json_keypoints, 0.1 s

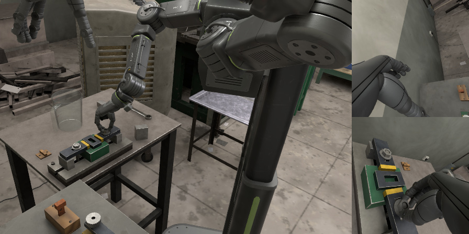R 452 -44 884, 0 2 -100, 98 20 0, 11, tips 12 26 105, 21 51 106, 5 47 105, -8 35 48, -18 35 43. L 333 423 1381, 0 0 -100, -100 0 0, 81, tips 13 10 103, 18 -89 104, 3 -90 105, -11 -90 102, -24 -88 86. Base. Camera 83 873 1548, 10 -85 -52, -98 -17 8
{"right": {"points": [451.4, -46.4, 1004.0, 436.5, -47.5, 883.9, 466.7, -41.4, 884.1], "thumb": [12.3, 25.6, 104.8], "index": [21.4, 50.8, 105.9], "middle": [5.4, 47.4, 104.8], "ring": [-8.3, 34.8, 47.8], "little": [-17.9, 34.7, 42.8]}, "left": {"points": [333.0, 422.6, 1501.1, 282.4, 422.5, 1381.3, 383.0, 422.5, 1381.0], "thumb": [12.6, 10.4, 103.3], "index": [17.7, -89.1, 104.2], "middle": [3.4, -89.6, 105.2], "ring": [-10.5, -90.1, 102.1], "little": [-23.6, -87.9, 85.7]}, "base": [0.0, 0.0, 0.000]}

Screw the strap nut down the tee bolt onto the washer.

{"right": {"points": [448.8, -46.1, 1003.5, 438.8, -45.8, 883.5, 458.8, -45.5, 883.5], "thumb": [16.0, 39.9, 100.5], "index": [18.9, 41.5, 103.0], "middle": [4.6, 44.5, 103.4], "ring": [-8.8, 35.3, 47.4], "little": [-17.7, 35.1, 42.3]}, "left": {"points": [333.2, 424.7, 1500.2, 282.5, 424.5, 1380.4, 383.1, 424.4, 1380.1]}}
